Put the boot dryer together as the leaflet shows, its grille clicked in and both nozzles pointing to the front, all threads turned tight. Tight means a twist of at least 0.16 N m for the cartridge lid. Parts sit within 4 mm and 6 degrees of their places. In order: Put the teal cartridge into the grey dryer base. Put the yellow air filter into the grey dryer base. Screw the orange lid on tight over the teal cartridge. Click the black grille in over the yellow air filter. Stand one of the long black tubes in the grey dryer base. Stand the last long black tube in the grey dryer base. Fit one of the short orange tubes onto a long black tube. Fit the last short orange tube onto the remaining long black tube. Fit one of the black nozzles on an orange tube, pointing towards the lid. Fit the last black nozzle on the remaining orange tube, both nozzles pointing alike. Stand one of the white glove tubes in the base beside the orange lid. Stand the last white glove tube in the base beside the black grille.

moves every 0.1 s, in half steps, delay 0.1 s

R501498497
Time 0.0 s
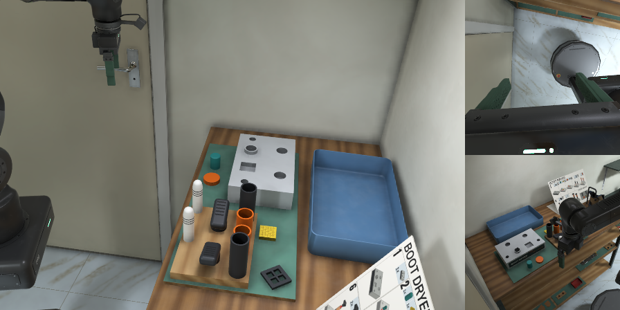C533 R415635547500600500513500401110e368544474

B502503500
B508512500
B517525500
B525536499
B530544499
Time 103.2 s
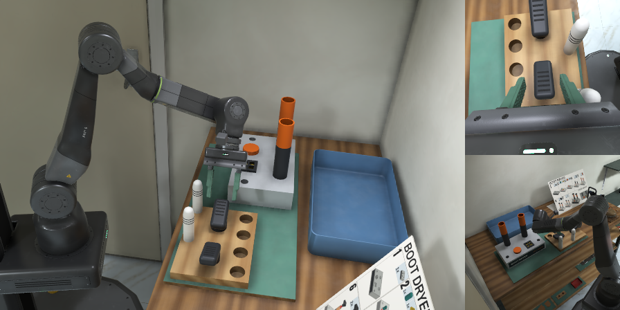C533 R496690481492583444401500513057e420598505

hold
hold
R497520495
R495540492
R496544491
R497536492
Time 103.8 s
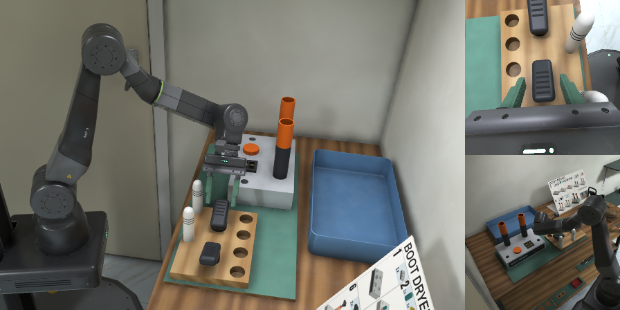C533 R495696480492583444401500513057e421599505

R498526494
R497520495
R496512498
R499506498
hold
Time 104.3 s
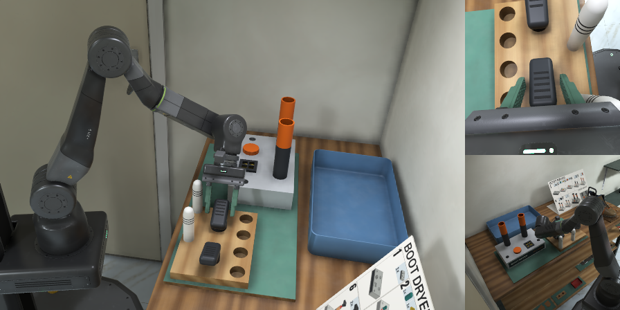C533 R495702479493583444401500513057e425600505

hold
R497498499502500499475
hold
R497498499500500500500
hold
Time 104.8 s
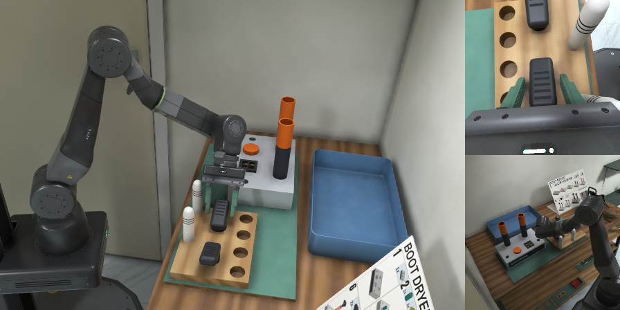C533 R495702479493583445401500513057e425600505

hold
hold
hold
hold
R497474499
R498444501
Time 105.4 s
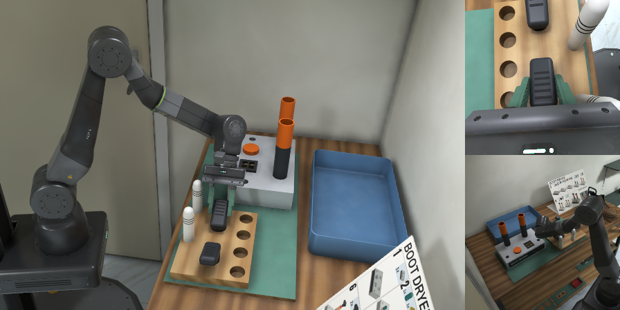C533 R495702479492583445401500513041e425600505

R499412503
R504396509500496500500
R510394534500482500500
R520404561498468501500
R530420583498456501500
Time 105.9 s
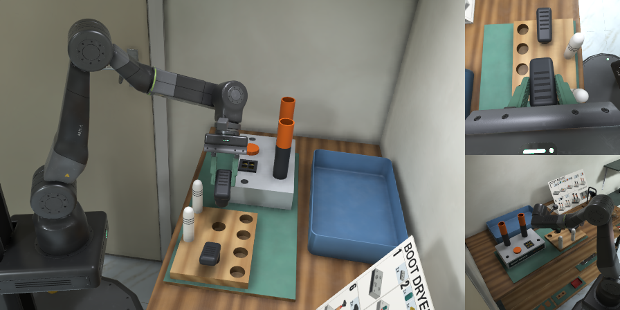C533 R497677484498583445400500504041e414596504

R535434594500444500500
R538440599502438499500
R541444600502438499500
R547446598500438500500
R552444598499438498500
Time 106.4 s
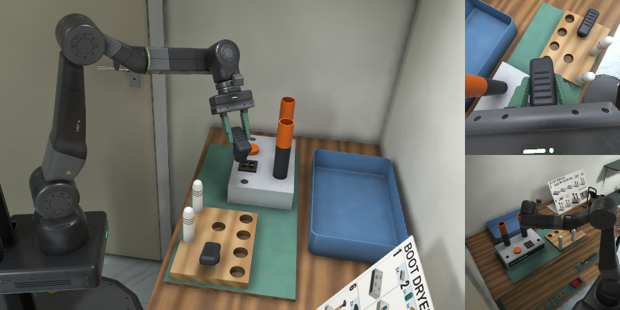C533 R508660510526583451412500452041e408595508

R555442595502438499500
R558442593502438499500
R561440589502438499500
R562440588502438499500
R564438587502442499500
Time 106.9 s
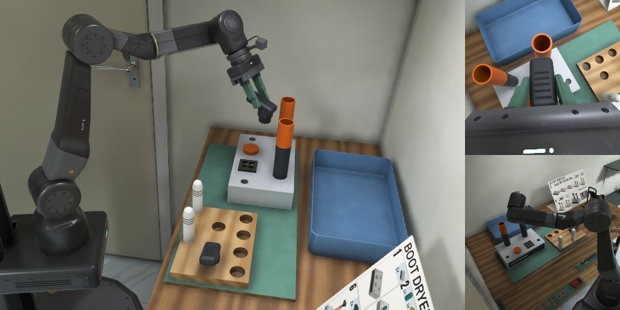C533 R524644536549583474453500412041e410596513

R566440586500448500500
R559452576500464500500
R549470561501480497500
R531496537501492497500
R513516516
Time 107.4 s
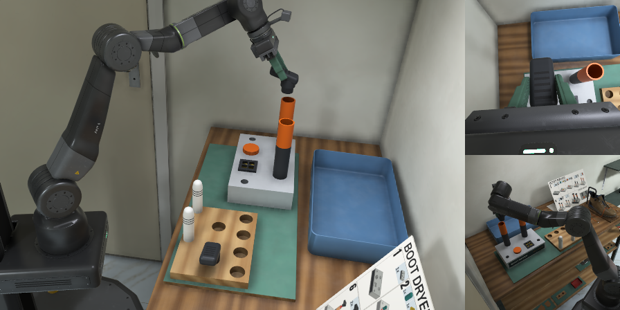C533 R539632556555583492486500401041e425604523

R501516502
hold
hold
hold
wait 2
R499510496500498500500
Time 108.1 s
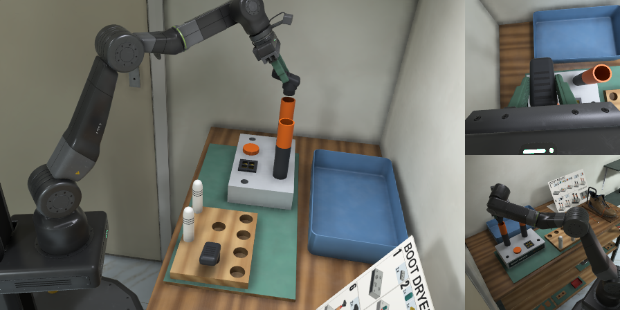C533 R540635557555583492486500401041e426605525

R499522496501498502500
R498522497
R496518498
R496518498
R499518498
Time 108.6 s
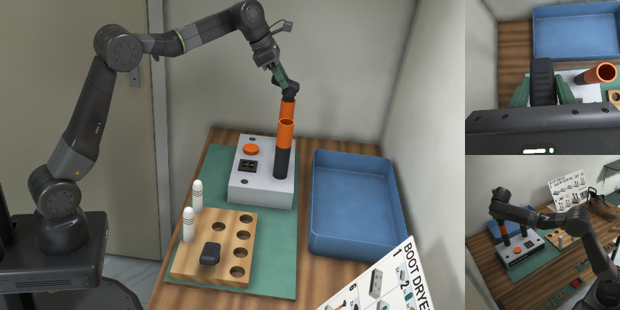C533 R540640557555583493487500401041e425605524

R499516498
R501514497
R501512497
R499508498
hold
